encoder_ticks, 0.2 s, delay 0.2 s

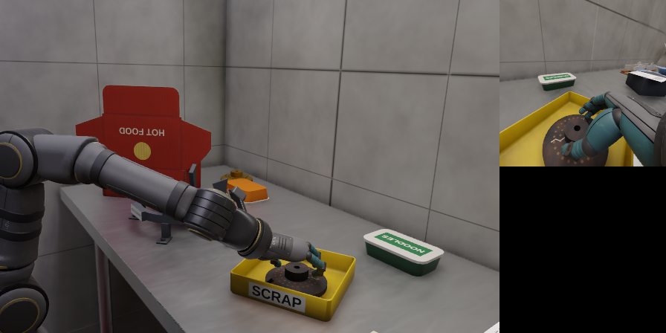R joints 24 5 -55 105 60 36 -19, 287 -442 44, 66 3 -75, 11 -99 5, 55, tips 12 5 104, 19 72 105, 3 73 106. Torso joints 276. Base. Camera -363 -610 386, 90 37 -24, 38 -92 3
2323,2108,1427,3244,2729,2456,1833,55,12,5,104,19,72,105,3,73,106,276,0,0,2048

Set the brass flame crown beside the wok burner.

2319,2104,1426,3241,2716,2456,1846,59,13,3,104,18,75,105,3,76,105,276,0,0,2048
